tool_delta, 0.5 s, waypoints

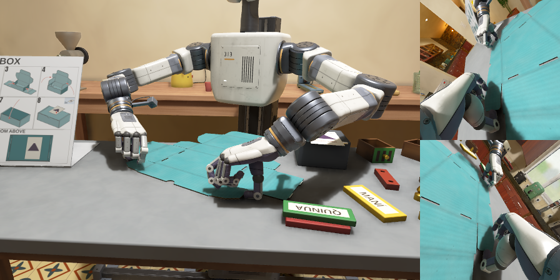R -191 284 672, -1 97 -25, 58 -20 -79, 31, tips 15 15 107, 16 77 107, 6 44 75, -10 40 66, -21 39 59. L 45 284 517, -23 97 -12, 95 20 -23, 31, tips 15 -15 107, 16 -77 107, 6 -43 75, -10 -40 67, -22 -39 60. Base. Camera 287, 0 31 95, 100 -1 0

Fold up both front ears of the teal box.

R502520473503500499498t503503499i499500500m500500499r500500500l499500500 L500481473497500500498t502498499i500500500m500500500r500500500l500500500 B500500500
